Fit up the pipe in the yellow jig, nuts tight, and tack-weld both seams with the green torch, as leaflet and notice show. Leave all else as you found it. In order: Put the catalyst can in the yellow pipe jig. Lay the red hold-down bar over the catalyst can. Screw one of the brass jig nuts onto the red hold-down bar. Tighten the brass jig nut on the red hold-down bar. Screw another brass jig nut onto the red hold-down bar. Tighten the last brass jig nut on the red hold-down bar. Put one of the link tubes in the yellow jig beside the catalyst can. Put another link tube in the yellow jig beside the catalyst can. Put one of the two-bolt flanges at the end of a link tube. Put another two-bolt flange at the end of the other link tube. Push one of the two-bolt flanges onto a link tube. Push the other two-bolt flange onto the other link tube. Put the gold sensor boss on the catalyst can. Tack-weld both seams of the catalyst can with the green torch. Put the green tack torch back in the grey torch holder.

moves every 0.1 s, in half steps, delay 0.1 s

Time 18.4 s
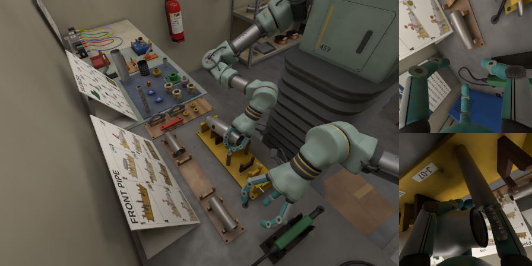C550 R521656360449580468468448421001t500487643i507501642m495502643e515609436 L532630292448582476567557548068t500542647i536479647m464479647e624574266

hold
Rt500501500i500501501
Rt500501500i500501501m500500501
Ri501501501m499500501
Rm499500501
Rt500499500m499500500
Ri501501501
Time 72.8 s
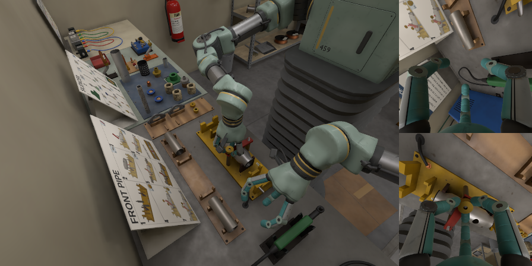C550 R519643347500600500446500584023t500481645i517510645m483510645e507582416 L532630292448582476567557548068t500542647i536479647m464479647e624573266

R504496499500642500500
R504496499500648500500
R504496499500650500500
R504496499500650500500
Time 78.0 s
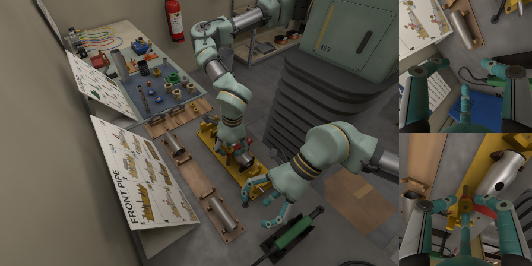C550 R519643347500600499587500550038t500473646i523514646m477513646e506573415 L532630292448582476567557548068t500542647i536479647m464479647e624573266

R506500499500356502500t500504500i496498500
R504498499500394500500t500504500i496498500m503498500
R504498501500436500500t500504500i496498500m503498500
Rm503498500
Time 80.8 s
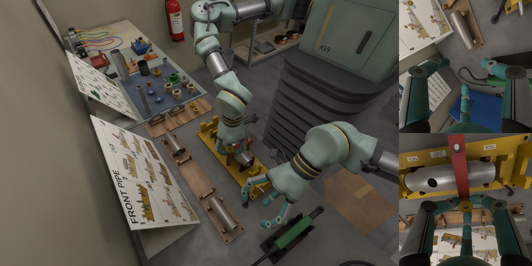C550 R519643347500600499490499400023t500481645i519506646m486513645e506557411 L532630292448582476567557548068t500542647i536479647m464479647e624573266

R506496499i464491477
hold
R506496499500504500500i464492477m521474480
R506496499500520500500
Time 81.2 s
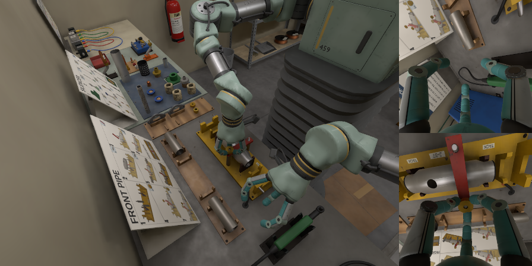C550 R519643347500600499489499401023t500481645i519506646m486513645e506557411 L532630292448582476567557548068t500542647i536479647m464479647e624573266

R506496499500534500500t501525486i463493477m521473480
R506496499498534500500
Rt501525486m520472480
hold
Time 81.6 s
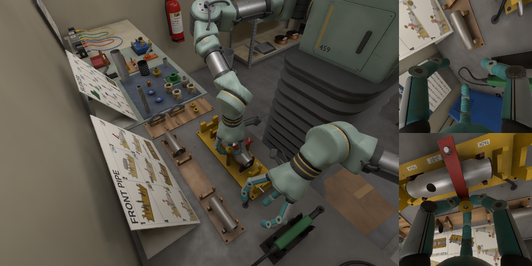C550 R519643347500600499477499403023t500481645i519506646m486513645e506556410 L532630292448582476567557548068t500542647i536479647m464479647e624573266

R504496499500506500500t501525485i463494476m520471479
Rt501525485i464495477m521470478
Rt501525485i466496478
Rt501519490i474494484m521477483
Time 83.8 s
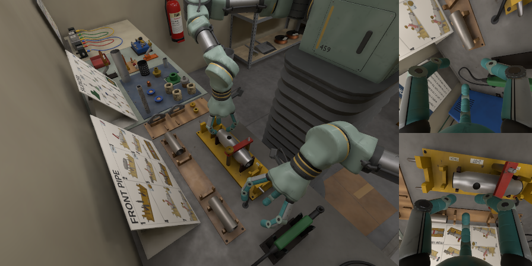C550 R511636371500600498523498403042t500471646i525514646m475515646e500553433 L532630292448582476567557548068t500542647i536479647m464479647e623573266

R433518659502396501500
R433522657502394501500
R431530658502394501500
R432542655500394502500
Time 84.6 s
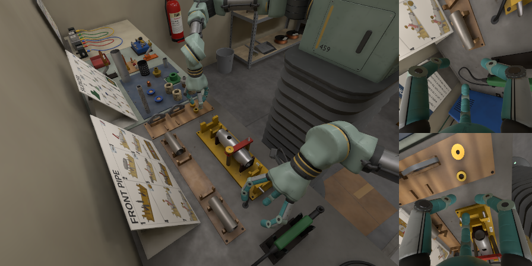C550 R490645416501600499596499471042t500471647i525514646m475515646e508566482 L532630292448582476567557548068t500542647i536479647m464479647e624573266

R459560605502422501500
R470544578500442502500
R480530552500458502500
R491516529
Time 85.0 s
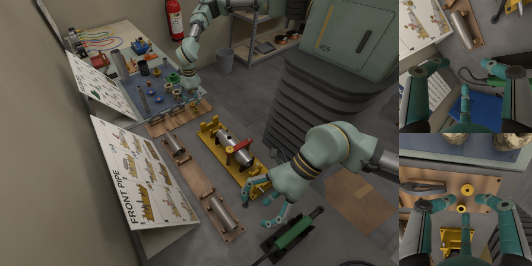C550 R482656435501600500599499517042t500471647i525514646m475515646e514570492 L532630292448582476567557548068t500542647i536479647m464479647e624573266

hold
hold
R504500501500498500500
hold
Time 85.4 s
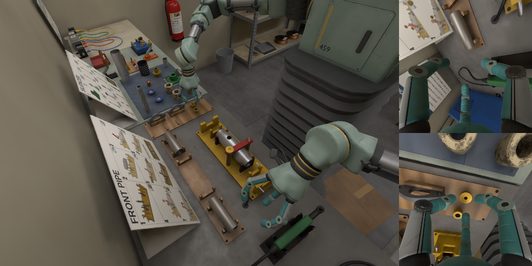C550 R481658437500600500597500525042t500471647i525514646m475515646e515571494 L532630292448582476567557548068t500542647i536479647m464479647e624573266

hold
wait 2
R504510499
R506522499
R506534499
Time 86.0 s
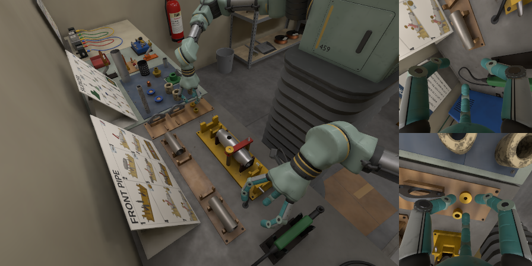C550 R481658438501600500597499525042t500471647i525514646m475515646e515571494 L532630292448582476567557548068t500542647i536479647m464479647e624573266

R506540500
R504536501
R504530501
R504520499
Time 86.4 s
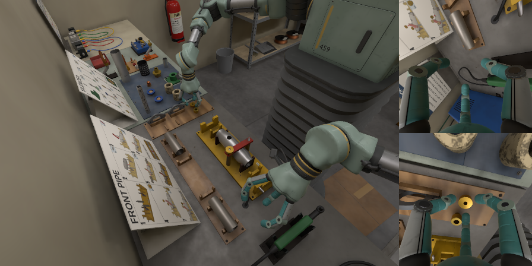C550 R481664438501600500597499525042t500471647i525514646m475515646e515573493 L532630292448582476567557548068t500542647i536479647m464479647e624573266

hold
hold
Rt500504500i497499500m502498500
Rt500508500i494497500m506496500
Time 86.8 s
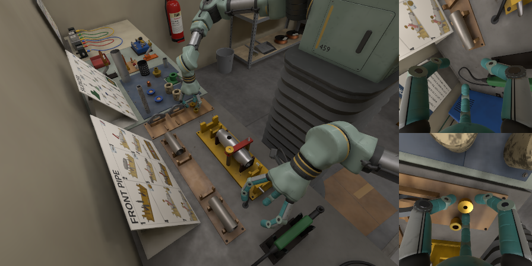C550 R481667438501600500597499525042t500471647i525514646m475515646e515575492 L532630292448582476567557548068t500542647i536479647m464479647e624573266

Rt500507497i492495497m508495497
Rt500516493i480488490m520488490
Rt500524487i471483481m529483481
Rt500524488i471484481m528483481
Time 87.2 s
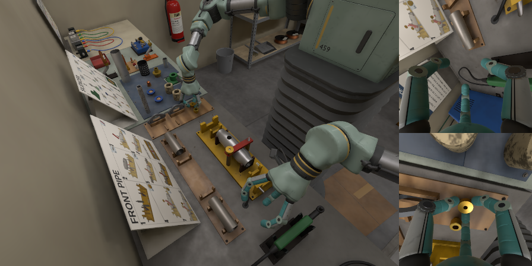C550 R481667438501600500597499525026t500479644i518510644m482511644e515575492 L532630292448582476567557548068t500542647i536479647m464479647e624573266

hold
R506496499
Rm526483482
hold
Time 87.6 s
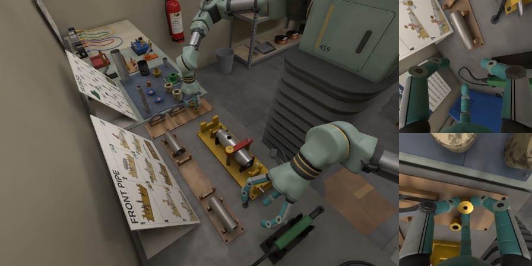C550 R481667438501600500597499525023t500481644i517509644m484510644e515575492 L532630292448582476567557548068t500542647i536479647m464479647e624573266

hold
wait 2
Rt500512494i484492492m514491492
Rt500501500i499500500m501500500
Rt500498500i501501500m499501500
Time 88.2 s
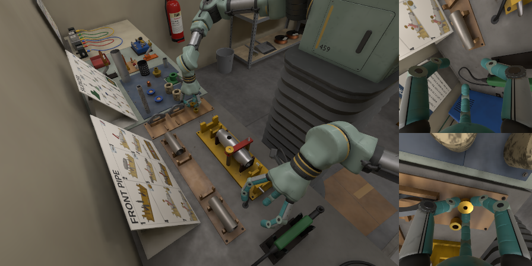C550 R481667438501600500597499525023t500480644i518509644m484510644e515575492 L532630292448582476567557548068t500542647i536479647m464479647e624573266

Rt500497500i502501500m498501500
Rt500497500i502501500m497501500
Rt500492500i506504500m493503500
Rt500492501i507505501m492504501
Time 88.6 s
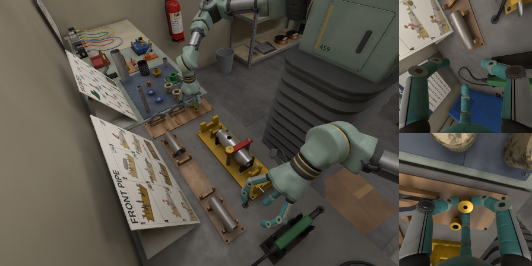C550 R481667438501600500597499525030t500477645i520510645m481512644e515575492 L532630292448582476567557548068t500542647i536479647m464479647e624573266

Rt500493501i507505501m493503502
Rt500496501i504503501m495502502
hold
Rt500507501i493496501m506496501
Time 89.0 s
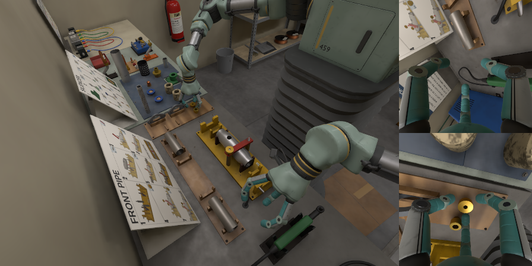C550 R481667438501600500597499525047t500468646i527516646m473516646e515574492 L532630292448582476567557548068t500542647i536479647m464479647e624573266

Rt500511500i491495500m510494500
Rt500511500i490495500m510494500
Rt500504499i495497498m506497498
Rt500512495i485491493m515491492
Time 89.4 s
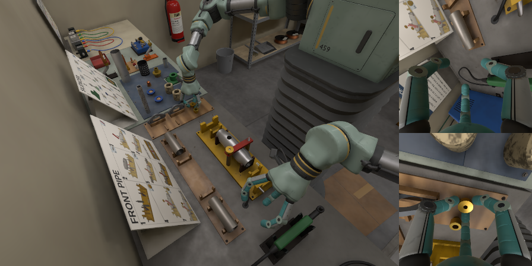C550 R481667438501600500597499525028t500478646i519511646m481511647e515574492 L532630292448582476567557548068t500542647i536479647m464479647e624573266

Rt500518491i478487487m523487486
Rt500519491i477487487m523487486
Rt500519491i477487486m523487486
hold
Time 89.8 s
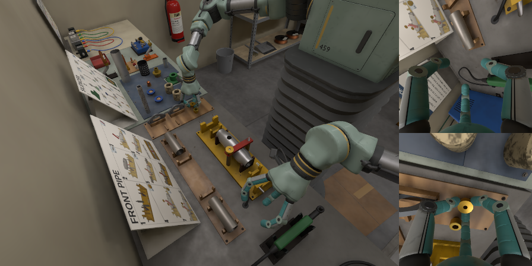C550 R481667438501600500597499525023t500480645i517509645m484510645e515575492 L532630292448582476567557548068t500542647i536479647m464479647e624573266

Rt500518491i477488487m521487487
Rt500517491i478488487
hold
hold
R504482499t500517492i479489488m520487488
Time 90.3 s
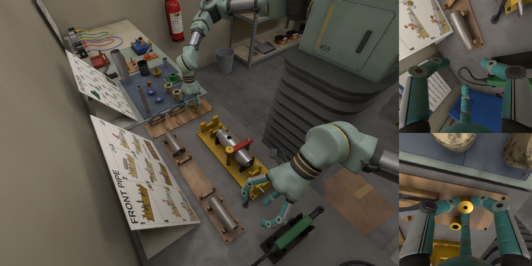C550 R481667438501600500597499525023t500480645i517510645m484510645e515575492 L532630292448582476567557548068t500542647i536479647m464479647e624573266

R506462499500498502500
R510426489500480502500
R517396479500460500500
R530376457500434500500
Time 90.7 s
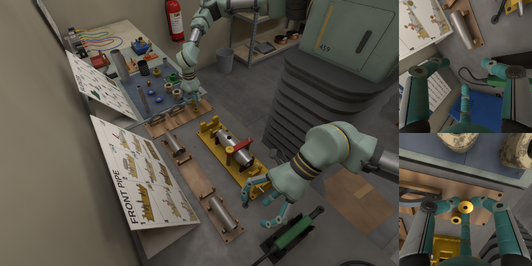C550 R482660437500600500596500529023t500480645i517510645m483510645e515573493 L532630292448582476567557548068t500542647i536479647m464479647e624573266

R546376439500416500500
R566400411500402500500e471474458
R583428388502398500500e458486432
R598454372502396500500e449498404
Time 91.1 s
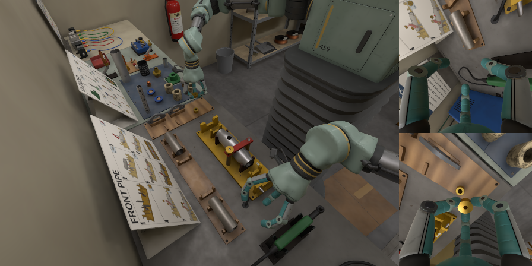C550 R488643427500600499574501567023t500480645i517510645m483510645e514567493 L532630292448582475567557548068t500542647i536479647m464479647e624573266

R605466362502396500500e446506386
R608472357500396500500t500516492i480488489m520488489e447506373
R610476357500396500500
R612478356500396500500
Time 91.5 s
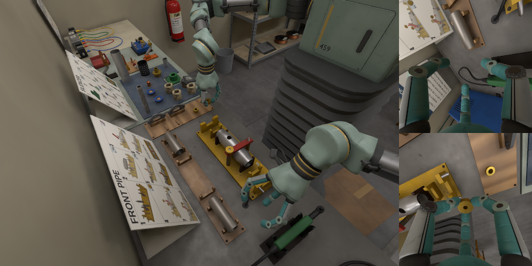C550 R503638406500600500528500596023t500480645i517510645m483510646e506566478 L532630291448582476567557548068t500542647i536479647m464479647e624573266

R612478356500398500500
R610478357500398500500
R607480361500402498500t500515493i481489489m519488489
R600488372500408500500m518488489
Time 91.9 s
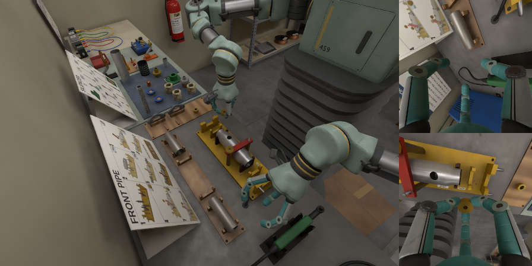C550 R519635385500600500474500596023t500480645i517510645m483510646e500566453 L532630292448582476567557548068t500542647i536479647m464479647e624573266

R592498384500416498500
R582510401500426500500i482489490
R570520416500436500500m518489490
R556520436498452500500
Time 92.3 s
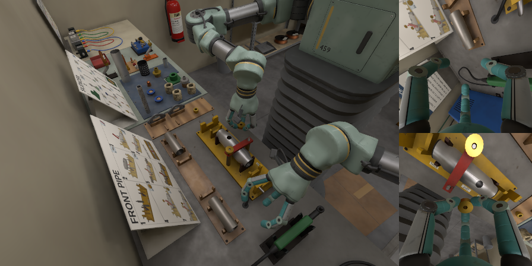C550 R533635367500600501434499576023t500480646i517510645m483509646e501568429 L532630291448582476567557548068t500542647i536479647m464479647e624573266

R540516455498464500500
R526510473
hold
hold
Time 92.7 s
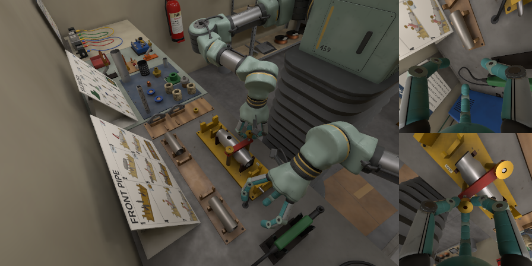C550 R538637360500600500421500562023t500480646i517510645m483510646e504572419 L532630292448582476567557548068t500542647i536479647m464479647e623573266

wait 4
R504498499
hold
hold
R504502499
R504508499
R504514499
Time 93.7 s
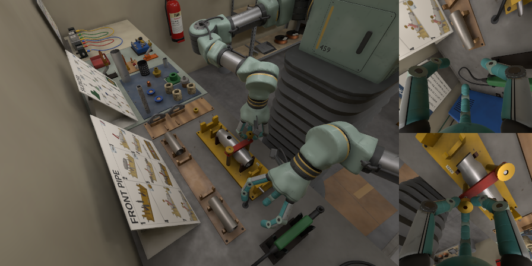C550 R539638359500600500421500561023t500480646i517510645m483510646e504572418 L532630292448582476567557548068t500542647i536479647m464479647e624573266

R504516499
R504516499
R504516499
R504516499
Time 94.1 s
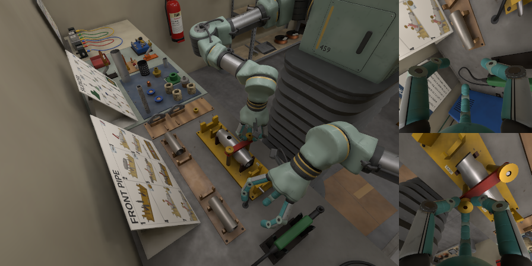C550 R538640359500600500421500561023t500480646i517510645m483510646e505574418 L532630292448582476567557548068t500542647i536479647m464479647e624573266

R504516499
hold
hold
hold
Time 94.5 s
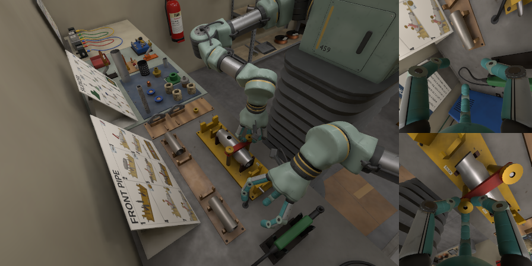C550 R538642359500600500421500561023t500480646i517510645m483510646e505576418 L532630292448582476567557548068t500542647i536479647m464479647e624573266

hold
R504502499500542500500
R504502499500586500500
R504500499500624500500
R504500499500640500500
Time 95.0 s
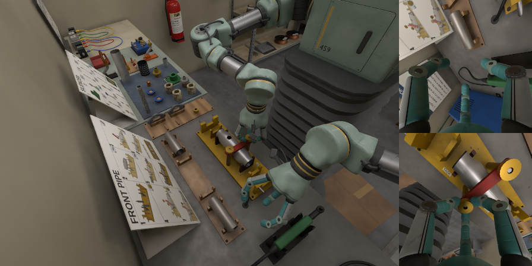C550 R538642359500600500431500572023t500480645i517509645m483510646e505575418 L532630292448582476567557548068t500542647i536479647m464479647e624573266

R504500499500646500500
R504500499500648500500
R504500499500648500500e496484507
R504500499500648500500
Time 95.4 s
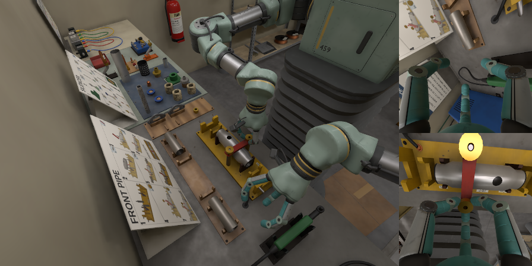C550 R538642359500600500489500599023t500480645i517509645m483510646e504570417 L532630292448582476567557548068t500542647i536479647m464479647e624573266

R504500499500648500500t500514493i482490490m517488490
R504500499500648500500
R504500499500648500500
R504500499500648500500
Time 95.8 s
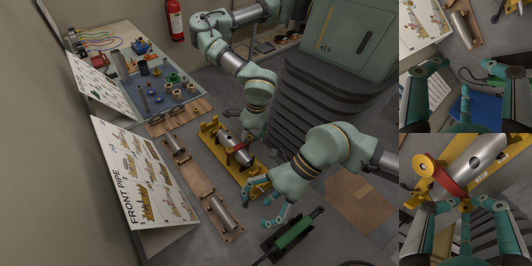C550 R538642359500600500570500572023t500480645i517510645m483510646e504566416 L532630292448582476567557548068t500542647i536479647m464479647e623573266

R504500499500648500500
R504500499500648500500
R504500499500648500500
R504500499500648500500
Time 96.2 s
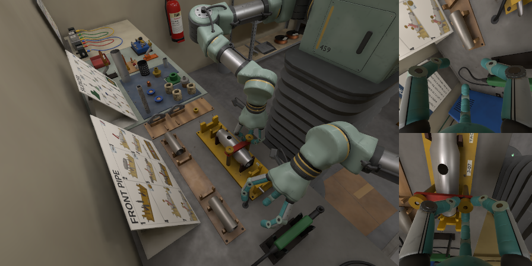C550 R538642359500600500600500502023t500480645i517510645m483510646e505560414 L532630292448582476567557548068t500542647i536479647m464479647e623573266

R504500499500648500500
R504498499500650500500e499484504
R504498499500650500500
R504498499500648500500
